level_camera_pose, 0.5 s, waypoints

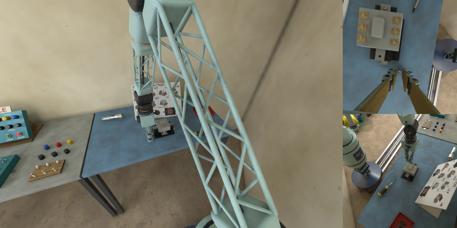R -154 688 606, 0 100 0, 32 0 -95, 18. Base. Head -20 38. Camera 725, 0 61 79, 100 0 0
R462672402500600500532500405018 B500500500 E500500

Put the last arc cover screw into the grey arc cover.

R462672402500600500533500406000 E497500
